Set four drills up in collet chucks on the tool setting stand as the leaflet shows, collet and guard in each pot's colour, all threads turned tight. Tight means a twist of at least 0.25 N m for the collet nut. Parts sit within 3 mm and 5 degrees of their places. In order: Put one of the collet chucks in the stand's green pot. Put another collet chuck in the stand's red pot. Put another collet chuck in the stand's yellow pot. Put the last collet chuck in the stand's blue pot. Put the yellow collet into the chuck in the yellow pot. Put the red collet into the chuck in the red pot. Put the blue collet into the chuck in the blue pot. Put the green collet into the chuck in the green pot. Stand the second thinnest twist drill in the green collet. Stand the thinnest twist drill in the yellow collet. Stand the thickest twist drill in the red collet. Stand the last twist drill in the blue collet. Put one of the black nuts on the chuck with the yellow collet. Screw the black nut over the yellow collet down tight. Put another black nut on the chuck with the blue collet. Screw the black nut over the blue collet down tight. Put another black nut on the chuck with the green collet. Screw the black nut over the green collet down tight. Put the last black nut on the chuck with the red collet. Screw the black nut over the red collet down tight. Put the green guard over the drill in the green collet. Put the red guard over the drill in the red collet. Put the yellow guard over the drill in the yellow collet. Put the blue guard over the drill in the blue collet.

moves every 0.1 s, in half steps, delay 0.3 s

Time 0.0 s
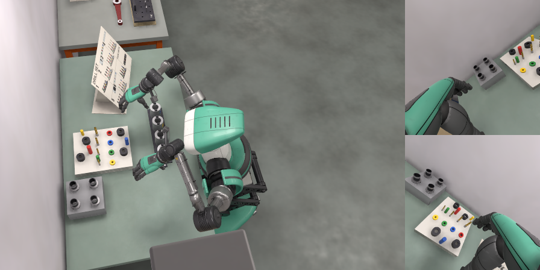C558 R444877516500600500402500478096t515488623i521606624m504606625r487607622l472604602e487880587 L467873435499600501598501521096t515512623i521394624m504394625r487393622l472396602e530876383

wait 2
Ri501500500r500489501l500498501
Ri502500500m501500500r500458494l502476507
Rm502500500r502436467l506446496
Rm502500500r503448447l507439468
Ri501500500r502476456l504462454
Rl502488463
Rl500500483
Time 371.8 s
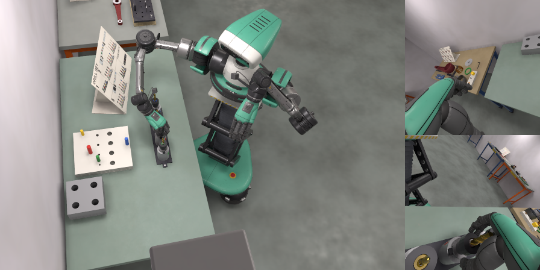C558 R473922517500600500587500451052t515513625i523580626m506579625r490540566l478540558e450860609 L557822463499600500547501588096t515512623i521394624m504394625r487393622l472396602e630833480

R502500499500394500500e507484402
R502500499501392502500
R503498501501390502500
R503498501503390501500
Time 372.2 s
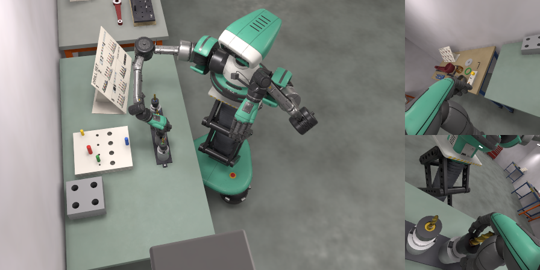C558 R473922517501600499599500514051t515514625i523579626m506579625r490540566l478539560e449857594 L556822463499600500547501588096t515512623i521394624m504394625r487393622l472396602e630833480

R501498502501390502500e522484437
R501500502501390502500
R501498502501390502500
R500500500501392502500e517468477
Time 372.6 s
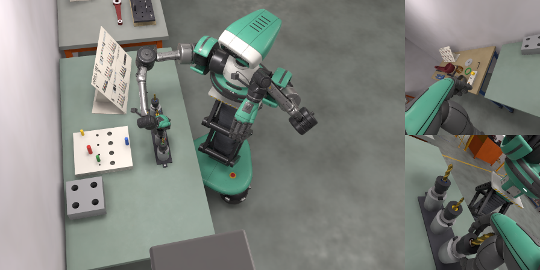C558 R473922517501600499557500582051t515514625i523579626m506579625r490540566l478539560e453855575 L557822463499600500547501588096t515512623i521394624m504394625r487393622l472396602e630833480

R500498500499392503500
R501498502499390503500e505472504
R501498502500390500500
R499498503500392500500
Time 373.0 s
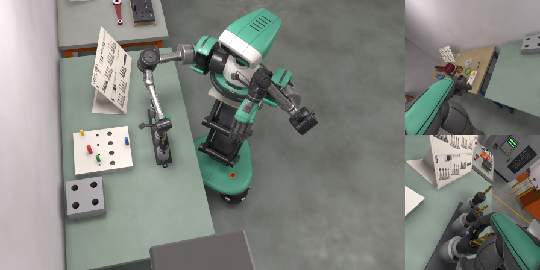C558 R473922517501600500478500598051t515514625i523579626m506579625r490540566l478539560e457850568 L557822463499600500547501588096t515512623i521394624m504394625r487393622l472396602e630833480

R498500501500392500500
R498500501500392500500
R500500500498392501500
R501500502498390501500e477526602
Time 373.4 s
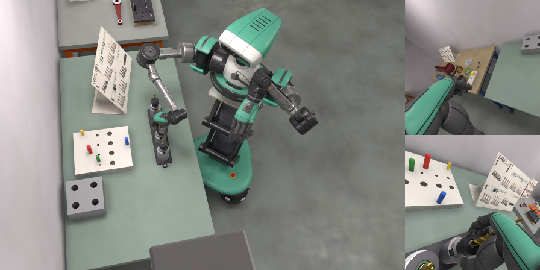C558 R473922517501600500413501550051t515514625i523579626m506579625r490540566l478539560e456846572 L557822463499600500547501588096t515512623i521394624m504394625r487393622l472396602e630833480

R501498502500390500500e479552622
R499498503499392498500e490572634
R498500501497392499500
R497500502497394499500
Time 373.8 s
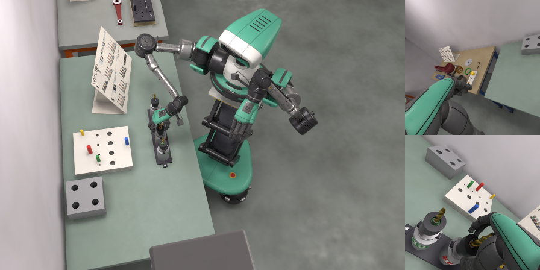C558 R473922517500600501405501469051t515514625i523579626m506579625r490540566l478539560e451847589 L557822463499600500547501588096t515512623i521394624m504394625r487393622l472396602e630833480

R498498501497410499500
R497498499497430499500
R497498499497460499500
hold
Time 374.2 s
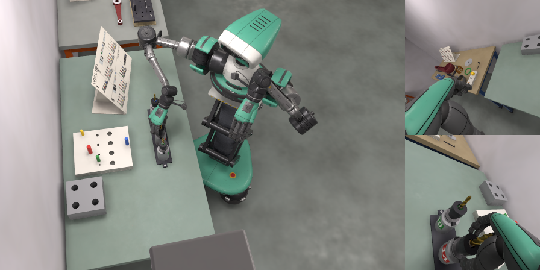C558 R473921518500600501455501411051t515514625i523579626m506579625r490540566l478539560e451861616 L556822463499600500547501588096t515512623i521394624m504394625r487393622l472396602e630833480

hold
R500500500t500503500i500497500m500497500
Rt500505500i500494500m500495500
Rm500495500
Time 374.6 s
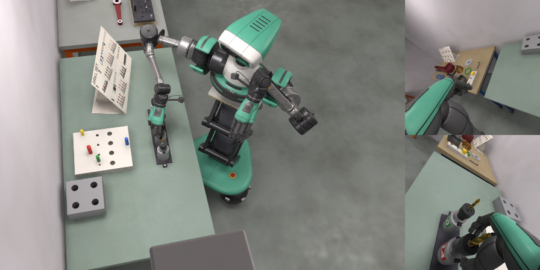C558 R473921517499600500479499402051t515514625i523579626m506579625r490540566l478539560e453864623 L556822463499600500547501588096t515512623i521394624m504394625r487393622l472396602e630833480

Rt500505500i500493500m500495500
Rt500505500i500493500m500495500
Rt500501500i500493500m500495500
Rt500500499i500499499m500495500
Ri500499499m500495500
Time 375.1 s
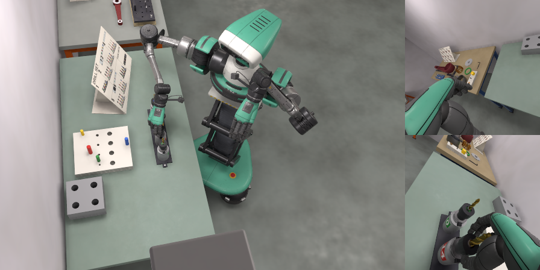C558 R473921517500600499478499402041t515518625i523573626m506574625r490540566l478539560e454864623 L557822463499600500547501588096t515512623i521394624m504394625r487393622l472396602e630833480

Rt500507499i500494499m500499499
Rt500512499i499491499m500498499r500500498l501500498
R501500502502504499500t501513498m500497498r500500497
R501500502502528499500l501501497
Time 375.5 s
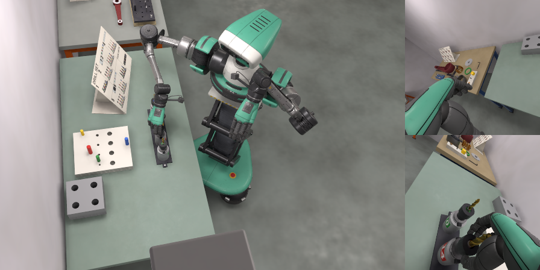C558 R473921517500600499478499402038t515518624i524572626m506569626r490540566l478539560e453864623 L556822463499600500547501588096t515512623i521394624m504394625r487393622l472396602e630833480

R501502502500556500500t501510498i499491498r500500497l501500497
R501502502500582500500m500495499r500500497
R502502499500600500500t502511498r500500497l500500498
R502502499500608500500t503512498i498490498r500500497l500500498
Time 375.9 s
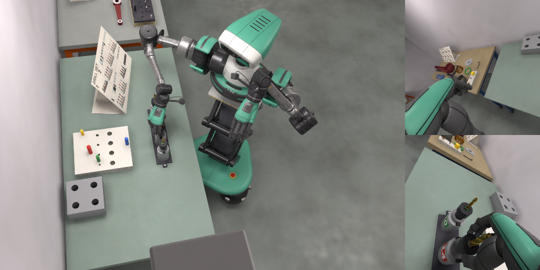C558 R473921517500600500464500407036t514520624i524571626m506570625r490540563l479540557e453863622 L557822463499600500547501588096t515512623i521394624m504394625r487393622l472396602e630833480

R503502498501610502500t504514498m500494498l500500498
R503502498503610501500t504515497r500501497l500501498e508468367
R503500498503610501500l500501498
R503502498503610501500e522480400 Le503500501
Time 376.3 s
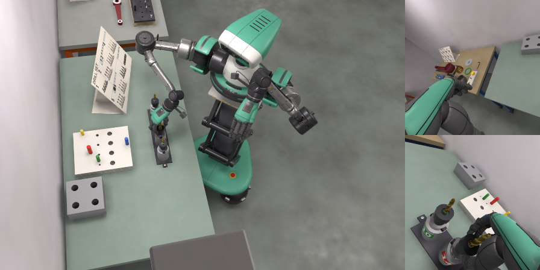C558 R473922518501600499410500456035t514520624i524570626m506569625r490540560l479539554e449857604 L556822463499600500547501588096t515512623i521394624m504394625r487393622l472396602e630833480

R503502498502608499500r499501499l500501499e530464414
R503500496502610499500e530466430
R500500496500610500500
R500500496500610500500t505514497r500501499l500501499
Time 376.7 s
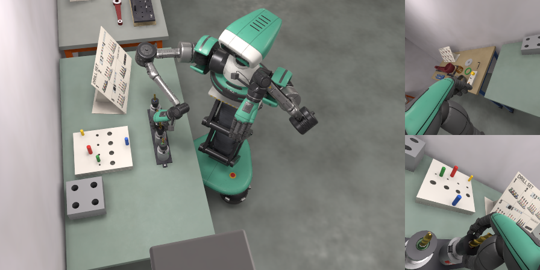C558 R473922518500600499407500536035t513520624i524570626m506570625r491541557l479540552e452852579 L557822463499600500547501588096t515512623i521394624m504394625r487393622l472396602e630833480

R500502496501610497500
R500502496499610498500
R498502497499610498500
R498502497499610498500
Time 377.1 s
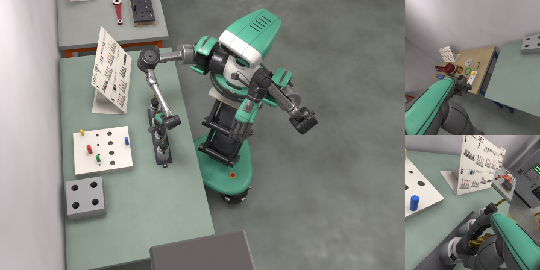C558 R474922518499600500463500593035t514520624i524570626m506570625r490542556l478542551e456850568 L557822463499600500547501588096t515512623i521394624m504394625r487393622l472396602e630833480

R498502497497610499500
R496500497497612499500e480506555
R496500497497612499500t504514498i498489497r500501500
R495502498497610499500
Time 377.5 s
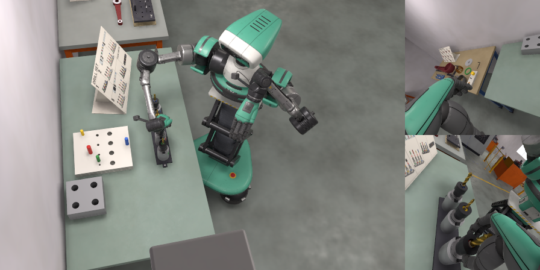C558 R474922517499600501543500590035t515521624i524571626m506570625r490542556l478542551e455855570 L557822463499600500547501588096t515512623i521394624m504394625r487393622l472396602e630833480

R496502500497610499500
R496500500497612499500
R496502500497608499500
R496502500497592499500
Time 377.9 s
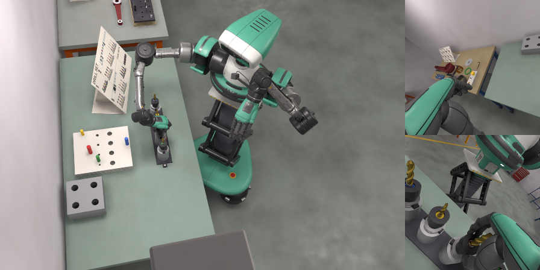C558 R474922517499600501595501530035t516520624i524571626m506570625r490543556l478542551e451857584 L557822463499600500547501588096t515512623i521394624m504394625r487393622l472396602e630833480

R497500502497572499500
R498500501497542499500
hold
hold
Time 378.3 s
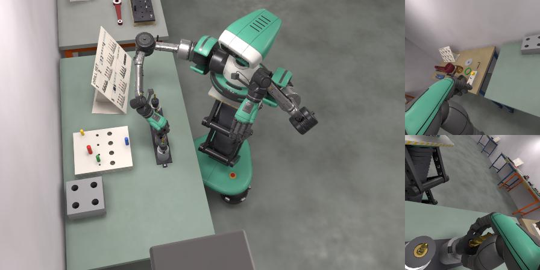C558 R473922517500600501591501458035t516520624i524571626m506569625r490543556l478542551e449859603 L557822463499600500547501588096t515512623i521394624m504394625r487393622l472396602e630833480

hold
Rt501508499i500495499m500497499
Rt499500500i500499500m500501500
Rt500499500i500501500
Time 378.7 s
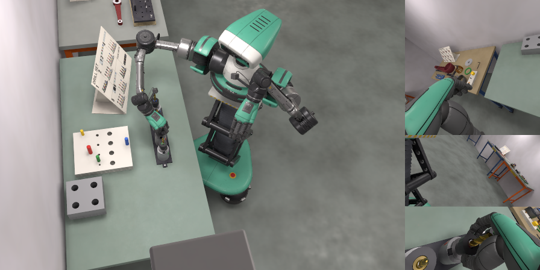C558 R473922517500600500585500448035t516520625i524571626m506569625r490543556l478542551e450860609 L557822463499600500547501588096t515512623i521394624m504394625r487393622l472396602e630833480

Rt500498500i499502500m500502500
Rt500498500i499502500m500502500
Rt500497500i500502500m500503500
Rt500494500i500508500m500508500r500498503l501498502
Rt499496499i500507499r500497504l500499502
Ri500504499r500498506l501498505
Rt499500500i500501500l500499503
R500500500500486500500l501498504e497490486
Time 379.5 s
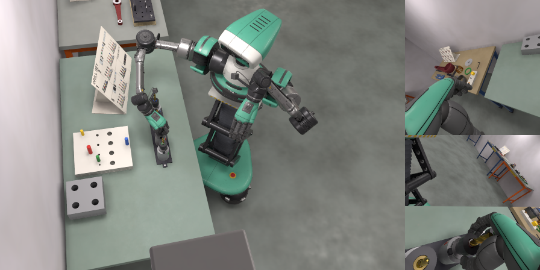C558 R473922517500600500585500448045t516515625i524575626m506574625r490543557l478542551e450860609 L556822463499600500547501588096t515512623i521394624m504394625r487393622l472396602e630833480

R500500500500460500500r500500502l501499503
R500500500500430500500r500500502
R502500499500406500500r500500502l500500502
R502498499500394500500r500500502
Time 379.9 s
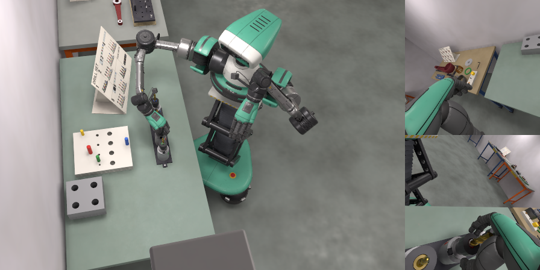C558 R473922517500600500587500451052t515513624i524580626m506579625r490540562l478539556e450860608 L557822463499600500547501588096t515512623i521394624m504394625r487393622l472396602e630833480

R502500499502392499500r500500502e511486397
R502500499503392501500l500500501
R503498501501390502500
R503498501501390502500
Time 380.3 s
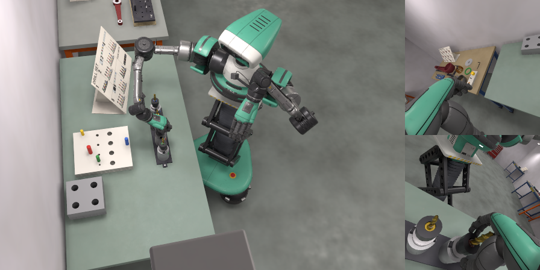C558 R473922517500600499599500514052t515513624i524580626m506579625r490540565l479539559e449858591 L556822463499600500547501588096t515512623i521394624m504394625r487393622l472396602e630833480

R500498500501390502500
R500500500501390502500e519476457
R501500502501390502500e521462468
R501498502501390502500
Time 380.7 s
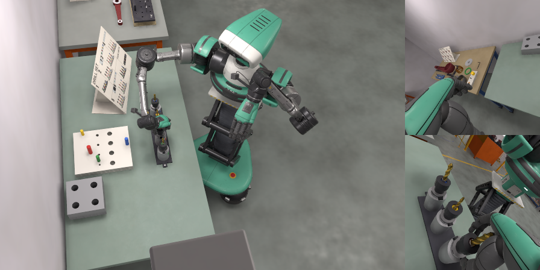C558 R474922517501600499557500582052t515513624i524580626m506579625r490540566l479539560e453856574 L557822463499600500547501588096t515512623i521394624m504394625r487393622l472396602e630833480

R501498502501390502500
R499498503500390500500e499478514
R499498503500392500500
R500498500498392501500
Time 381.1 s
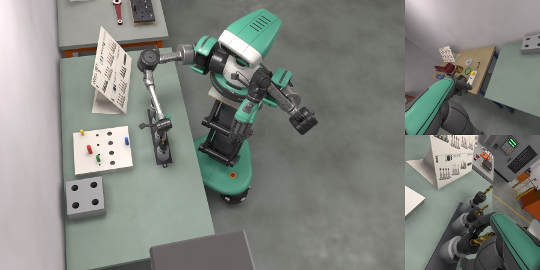C558 R474922517501600500478500598052t515513624i524580626m506579625r490540566l479539560e457850568 L557822463499600500547500588096t515512623i521394624m504394625r487393622l472396602e630833480

R500500500498392501500
R501500502500392500500
R501498502500390500500
R500500500498390501500e478536611
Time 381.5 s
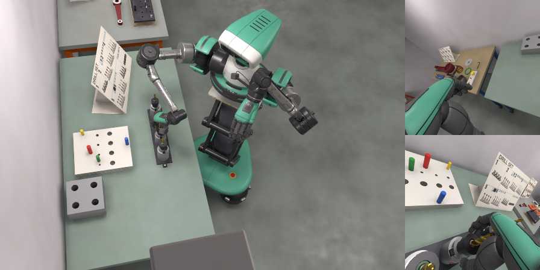C558 R473922517501600500413501550052t515513624i524580626m506579625r490540566l479539560e455846573 L557822463499600500547501588096t515512623i521394624m504394625r487393622l472396602e630833480

R498500501497392499500e484558631
R499500503499392498500e497566637
R499500503499390498500
R498498501497400499500
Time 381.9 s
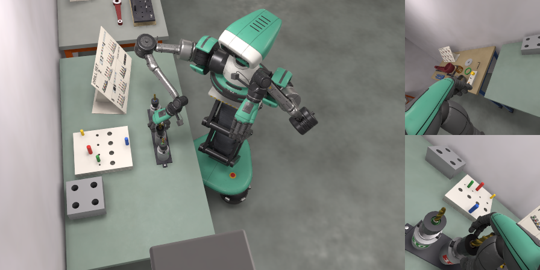C558 R473922517500600501405501470052t515513624i524580626m506579625r490540566l479539560e450850592 L557822463499600500547501588096t515512623i521394624m504394625r487393622l472396602e630833480

R497496499496418500500
R496498497497446499500
R497498499496476497500
hold
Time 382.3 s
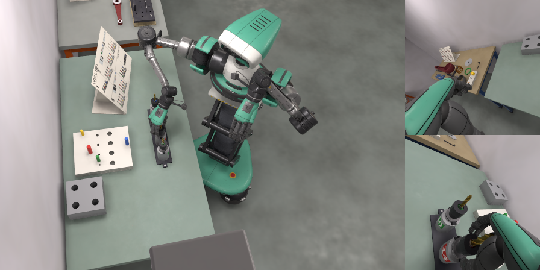C558 R473922518500600501455501411052t515513624i524580626m506579625r490540566l479539560e452861618 L556822463499600500547501588096t515512623i521394624m504394625r487393622l472396602e630833480

R500500500
Rt500505500i500495500m500495500
hold
Rt500505500i500495500
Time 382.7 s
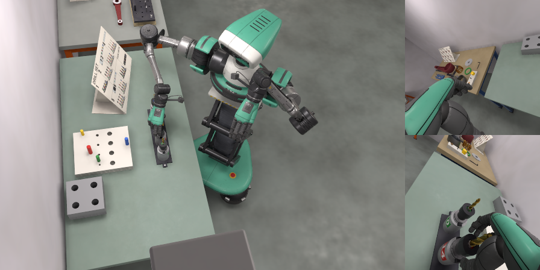C558 R473921517500600499479499402052t515513624i524580626m506579625r490540566l479539560e454864623 L556822463499600500547501588096t515512623i521394624m504394625r487393622l472396602e630833480

Rt500504500i500494500m500496501
Rt500504500i500494500m500496501
Rt500499500i500494500m500495500
Ri500498500m500494500
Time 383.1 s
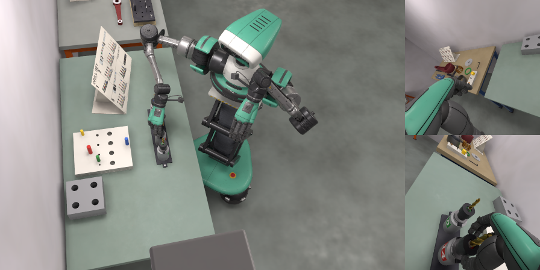C558 R473922517500600499479499402043t515518625i524576626m506575625r490540566l479539560e454864623 L557822463499600500547501588096t515512623i521394624m504394625r487393622l472396602e630833480

Rm500494499
Rt500504499i500496499m500498499
Rt501510499i500494499m500497499r500500498l500501498
Rt501512498i499493498m500496498r500500497l501500497
